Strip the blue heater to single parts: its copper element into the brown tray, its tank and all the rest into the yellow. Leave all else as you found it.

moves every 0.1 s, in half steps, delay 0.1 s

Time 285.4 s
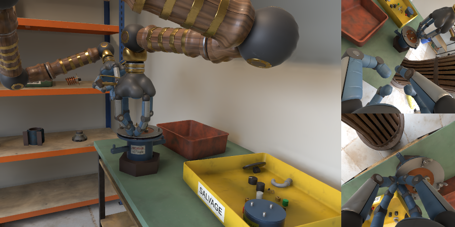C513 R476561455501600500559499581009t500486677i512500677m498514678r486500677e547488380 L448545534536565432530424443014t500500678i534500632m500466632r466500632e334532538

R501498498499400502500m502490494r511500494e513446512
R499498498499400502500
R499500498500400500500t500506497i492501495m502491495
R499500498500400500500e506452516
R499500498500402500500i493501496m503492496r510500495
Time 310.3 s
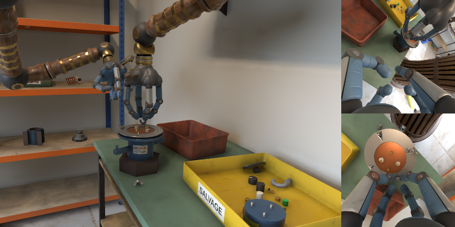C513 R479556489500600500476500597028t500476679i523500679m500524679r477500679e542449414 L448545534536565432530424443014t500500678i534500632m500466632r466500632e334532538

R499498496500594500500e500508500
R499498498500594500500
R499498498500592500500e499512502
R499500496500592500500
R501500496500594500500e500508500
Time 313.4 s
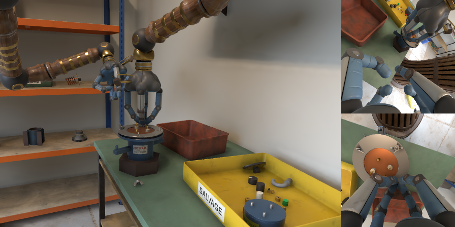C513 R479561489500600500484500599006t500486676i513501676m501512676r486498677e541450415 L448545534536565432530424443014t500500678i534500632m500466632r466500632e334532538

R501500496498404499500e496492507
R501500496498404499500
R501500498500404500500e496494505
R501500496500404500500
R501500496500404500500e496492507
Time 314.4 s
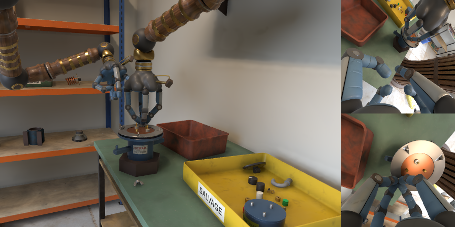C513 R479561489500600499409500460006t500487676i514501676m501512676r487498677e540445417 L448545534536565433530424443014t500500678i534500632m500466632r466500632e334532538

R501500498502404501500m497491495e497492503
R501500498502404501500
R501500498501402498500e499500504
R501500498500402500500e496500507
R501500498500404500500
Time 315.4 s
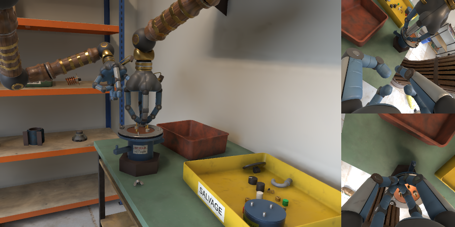C513 R479560488500600500524500403006t500487676i513501676m500512676r486498677e539443418 L448545534536565433530424443014t500500678i534500632m500466632r466500632e334532538

hold
R498502499502504501500i493496496m498493496r510503494
R498502499502508501500t500502499i497498498m499497498r504501498
R499502498500508500500t500499500i501500500m500501500r499500500
R501498498500508500500i501500500
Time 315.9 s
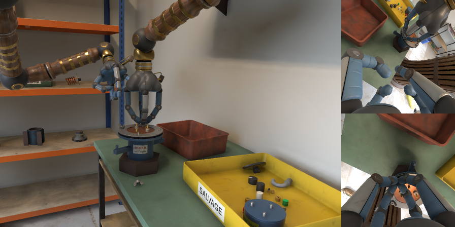C513 R479561489500600500520500402007t500486676i514501676m501512676r486498677e539443418 L448545534536565433530424443014t500500678i534500632m500466632r466500632e334532538

R501488498500512500500t500498500i502500500m500502500r498500500
R499478498500518500500t500497500i502500500m499502500r498500500
R499476498502526501500t500496500i504500500m499504500r496500500
R499480498502538501500m499505500r495500500e499488498
R499488496500560500500t500496501i505499501m500506501r494501501e498492501
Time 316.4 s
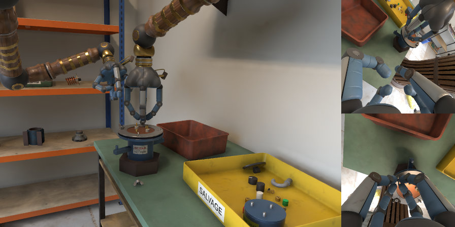C513 R479556489500600501499501400016t500481676i518501676m500517676r482498677e539440416 L448545534536565433530424443014t500500678i534500632m500466632r466500632e333532538

R499494498500582500500t500496502i504499502m500506502e499502502
R501498498500592500500i504499502r496501501
R501500496500594500500t500497501r498501501e499506502
R499500496500594500500i502500501m500502501
R499498498500594500500e499500502
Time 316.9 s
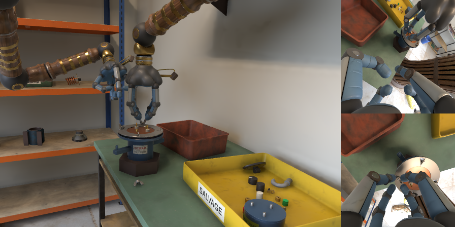C513 R479556489500600500425500434027t500477678i523500678m500523678r477500679e539441416 L448546534536565432530424443014t500500678i534500632m500466632r466500632e334532538

R499498498500594500500
R499498498500592500500e499506504
R499500498500592500500e499504504
R501500498500594500500t500500501
R501498498500594500500e499504502
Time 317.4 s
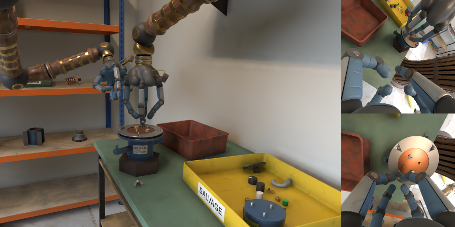C513 R479556489500600500402500517028t500476678i523500679m500523679r477500679e540441416 L448545534536565432530424443014t500500678i534500632m500466632r466500632e334532538

R499498498500594500500
R499498498500594500500e499502502
R499500496502594501500
R501498498502592501500e500502500
R499498498500592500500
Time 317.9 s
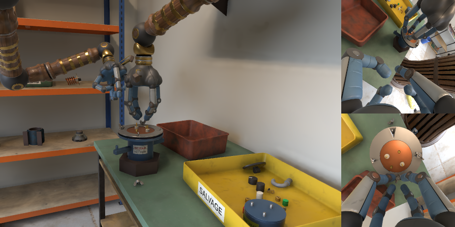C513 R479556489500600501452500588028t500476679i523500679m500523679r477500679e540441416 L448545534536565433530424443014t500500678i534500632m500466632r466500632e333532538

R499498498500594500500e499508504
R499500496500594500500
R501498496500594500500e503504497
R501498496500594500500
R499498498500594500500e502504499
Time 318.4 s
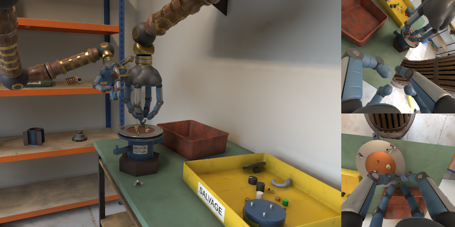C513 R479556489500600500538500592028t500476679i523500679m500523679r477500679e540443416 L448545534536565432530424443014t500500678i534500632m500466632r466500632e334532538

R499500498502594501500e500500500
R499500496502592501500
R499498496500592500500e502510499
R501498498500592500500e499508504
R499508498500564500500
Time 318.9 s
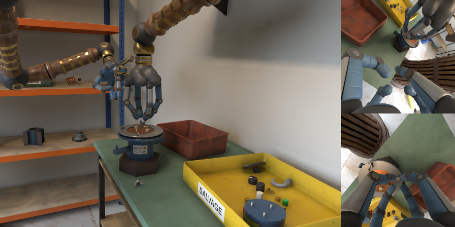C513 R479556489500600500596500529028t500476679i523500679m500523679r477500679e540443416 L448545534536565433530424443014t500500678i534500632m500466632r466500632e334532538

R499520496500530500500
R501522498502510501500
R501520498
R499512496e499506504
hold
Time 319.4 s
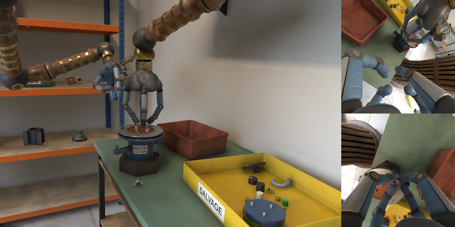C513 R479561489500600500599500515028t500476679i523500679m500523679r477500679e540447416 L448545534536565433530424443014t500500678i534500632m500466632r466500632e334532538

hold
hold
R501498498498498499500t500502500i499500500m500499500r501500500
R501498498498496499500t500506500i495500500m500495500r505500500
R499498498500496500500
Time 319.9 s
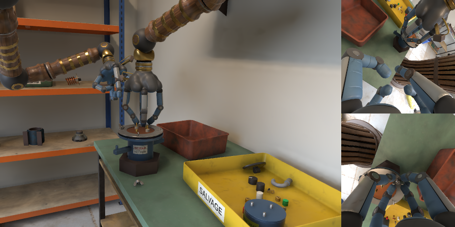C513 R479561489500600500599500517025t500478679i522500679m500522679r478500679e540446417 L448545534536565432530424443014t500500678i534500632m500466632r466500632e334532538

R499498496500494500500t500506500i495500500m500495500r505500500
R499498496500482500500t500502499i498500499m500498499r502500499
R499498498500466500500t500505498i494500497m500494497r506500497
R499498498500438500500t500508495i489500494m500489494r511500494e496496505
R501498498500414500500t500511494i486500492m500485492r514500492
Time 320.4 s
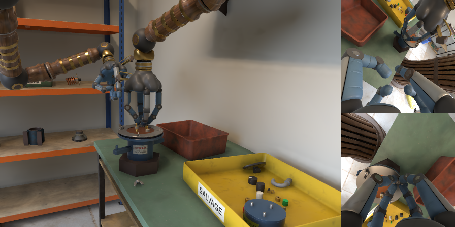C513 R479561489500600500590500544012t500485678i514500677m499516677r485500677e540446417 L448545534536565433530424443014t500500678i534500632m500466632r466500632e333532538

R501498498500406500500i489500494m501488494r512500494e496494505
R501498498499404502500r510500495
R499498498499404502500m502491495e496494505
R501498498502404501500r509499495
R501498498502404501500t500508496r510499495e497494503
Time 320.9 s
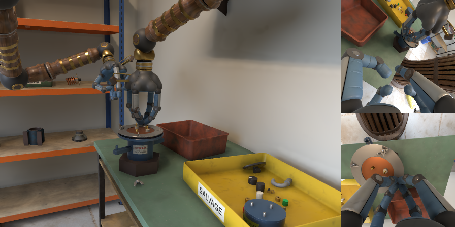C513 R479561489500600500521500598009t500486678i513499676m499514677r487500676e539444417 L448545534536565432530424443014t500500678i534500632m500466632r466500632e334532538

R499500498500404500500
R499500498500404500500e496500507
R501500498500404500500
R501500498500404500500e499498502
R499500498500404500500
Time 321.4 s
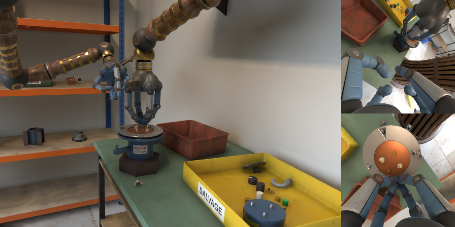C513 R479561489500600500435500576009t500486678i513499676m500514677r487500676e539443418 L448545534536565432530424443014t500500678i534500632m500466632r466500632e334532538

R499500498500404500500e496494505
R501500498500404500500m502491495r509498494
R499500498500404500500e499496502
R499500498500404500500
R499500498500404500500e499498502
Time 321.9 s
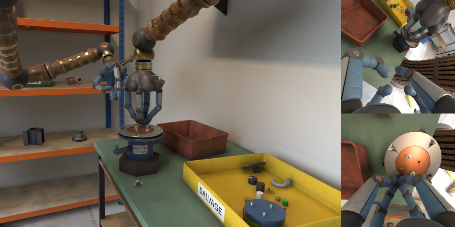C513 R479561489500600499400500495009t500486678i513499676m500514677r487500676e538442418 L448545534536565433530424443014t500500678i534500632m500466632r466500632e334532538

R501500498499404502500
R501500498499404502500e499500502
R499500498502404501500i490501495m503492496r509497495
R499500498502404501500e500496500
R499500496500404500500
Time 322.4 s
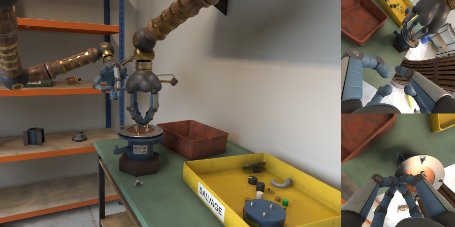C513 R479560489500600500443500418009t500486678i512499676m500514677r487500676e538441419 L448546534536565432530424443014t500500678i534500632m500466632r466500632e334532538

R499500498500404500500e499498502
R499500498500404500500
R499500498502406501500e499502502
R499498498501436502500
R501494496500474500500
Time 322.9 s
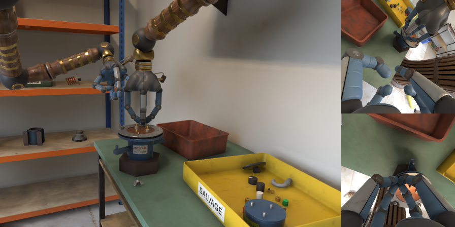C513 R479560489500600500521500402009t500486678i512499676m500514677r487500676e538440419 L448545534536565432530424443014t500500678i534500632m500466632r466500632e334532538

R501488498500496500500i491502495r509495495
R499482498t500505497i494502497m503496498r505495497
R499480496i495503497m503497498r505495498
R501480496
R501486498
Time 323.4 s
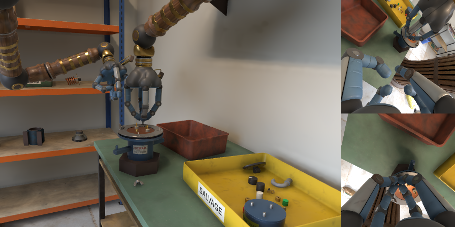C513 R479556489500600500523500403010t500486678i513499676m500515677r487500677e538438417 L448545534536565432530424443014t500500678i534500632m500466632r466500632e333532538

hold
R499498498
hold
hold
R504484493500502500500e499486496
R511468484500506500500e506474479
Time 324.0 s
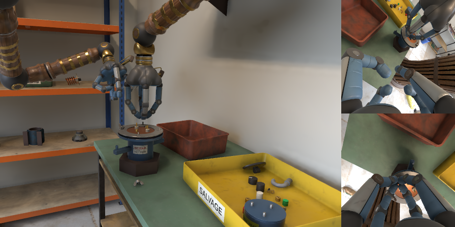C513 R479555488500600499522499403010t500486678i513500676m500515677r487500677e538436417 L448546534536565432530424443014t500500678i534500632m500466632r466500632e333532538

R531470465502526501500e515472456
R552484444500548500500
R558500436500566500500t500506497i492502496m504495498r507495496
R555508439500578500500t500507496i491502495m504493497r509495495e522496438
R552512444500582500500t500508496i490502494m504492496r510495494e519496441
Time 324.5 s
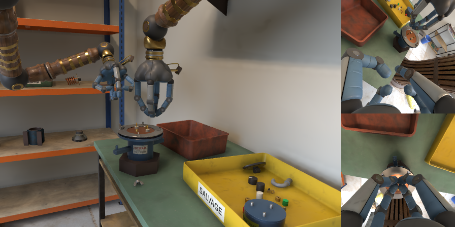C513 R492552475500600500474500403009t500486678i513499676m500514677r487500677e544431400 L448545534536565433530424443014t500500678i534500632m500466632r466500632e334532538

R550514448500582500500t500507496r509495494e517498442
R549518445498582499500i491503495m503494496r508495495e516504444
R549518445498582499500t500506497m503495497e517506442
R549518445500582500500t500506496i492503495e515510440
R549520445500582500500e513510439
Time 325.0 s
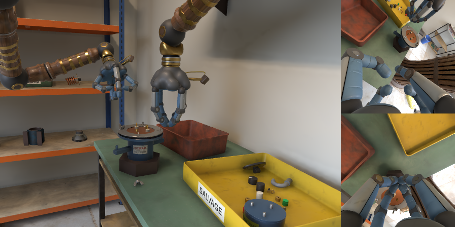C513 R505556461500600500413500450009t500486678i513499676m500514677r487500676e549431383 L448545534536565432530424443014t500500678i534500632m500466632r466500632e333532538

R549522445500582500500e507510446
R548522447498582499500t500508496i490503495m504493496r509494495e507508446
R548520447498584499500i490503494m504492496r510494494e508514442
R548520447501584498500e507518440
R548522447501582498500e505518439
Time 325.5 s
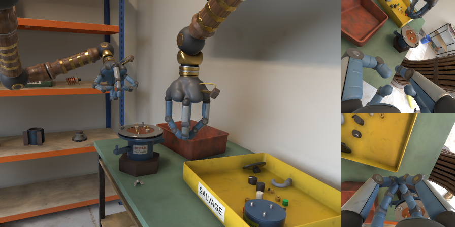C513 R519562447500600500404500527009t500486678i512499676m500514677r487500676e551434366 L448545534536565432530424443014t500500678i534500632m500466632r466500632e333532538

R547524447500582500500e503520440
R548524447500582500500t500507496i491503495m504494497r508494495e501520440
R548524447500582500500e499522439
R546524449500582500500t500506496i492503495m504495497e498524443
R546526449499582498500r507494496e497526445
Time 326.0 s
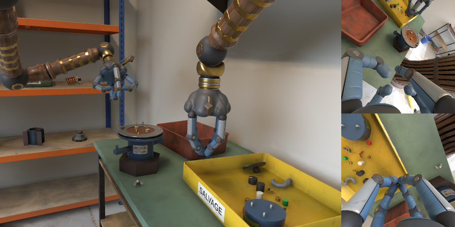C513 R532569434499600500451499587009t500486678i512499676m500514677r487500676e550439349 L448545534536565433530424443014t500500678i534500632m500466632r466500632e333532538

R548528449499582498500e496528449
R546530449500582500500t500508496i490503494m504493496r509494495e494532450
R548534447500582500500r510494494e492534448
R552542444501578498500e490540447
R545546451501558498500e492542462
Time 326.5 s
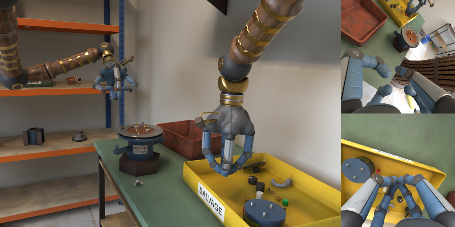C513 R546579419500600500526500596009t500486678i512499676m500514677r487500676e548448334 L448545534536565433530424443014t500500678i534500632m500466632r466500632e334532538

R534548462500532500500e495536474
R519546476500514500500e499534489
R507544490t500506497i492504496m504495498r507494496e503536503
R501540498t500507496i491504495m504495497r508494495e504530509
R498538499t500504498i494504497m503498499r504496498e503530511 Le505504504
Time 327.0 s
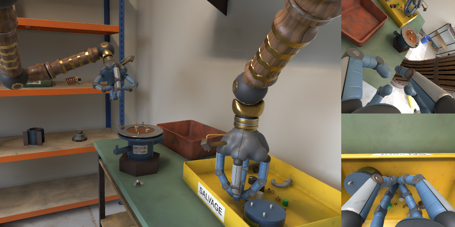C513 R551592414499600500541500591009t500486678i513500676m500514677r487500676e548457331 L448546534536565433530424443014t500500678i534500632m500466632r466500632e334532538

R498522499i495503497e502518507
R498506499501500498500
Rr504496498
Rt500503498
Ri496503498m502498499r503496498
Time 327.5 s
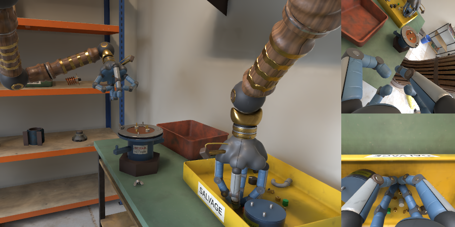C513 R551595414500600500541500591010t500486678i513500676m500515678r486500677e548460332 L448545534536565433530424443014t500500678i534500632m500466632r466500632e334532538

Rt500501499i498501499m501499499r501498499
Rt500499500i501500500m500501500r499500500
Rr499500500
Rt500498500i502500500m501502500r498500500
Rt500498500i503500500m501503500r498500500
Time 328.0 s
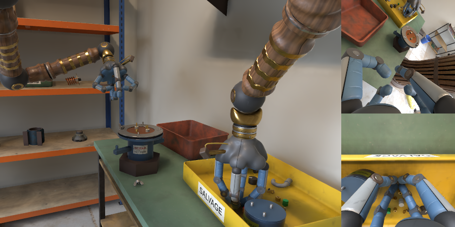C513 R551595414500600500541500591013t500484678i514499676m499516678r485501677e548460332 L448545534536565433530424443014t500500678i534500632m500466632r466500632e334532538

Rt500495500i505501500m501505500r495499500
R499482498t500494500i508501501m500507501r493500501
R498458499i506501502m500505501r494500502
R496432501500504500500t500497501i505500502r496500502e497456495
R491416504500508500500e496438493
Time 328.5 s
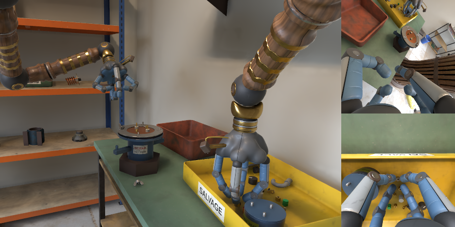C513 R551587414500600500542500591026t500477678i522500678m500523678r478500678e547454330 L448545534536565433530424443014t500500678i534500632m500466632r466500632e334532538

R480408513500514500500m500501501e496440501
R467408522499522502500r499500500e496444505
R450418529499528502500e499456516
R437428538499532502500e503464526
R427442545500534500500
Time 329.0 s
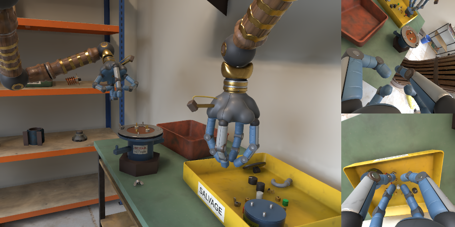C513 R540563421500600500561500580028t500477679i523500678m500524679r477500679e546439332 L448545534536565433530424443014t500500678i534500632m500466632r466500632e334532538

R421452550500534500500
R416462553499534502500e514496558
R414472554499534502500e517500571
R414478554499532502500e516508575
R413484556500532500500e516514582
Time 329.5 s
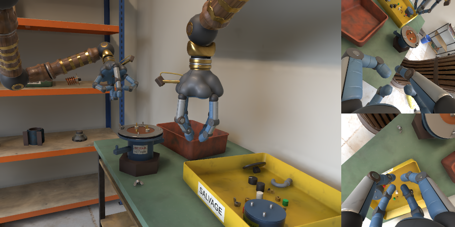C513 R518554436500600500583500556028t500477679i523500678m500524679r476500679e550437348 L448545534536565433530424443014t500500678i534500632m500466632r466500632e334532538

R412488554500532500500e512518587
R411488556502534501500e509520592
R412490554501534502500e504522595
R412492554499532502500e500524600
R414492554500532500500e496526601
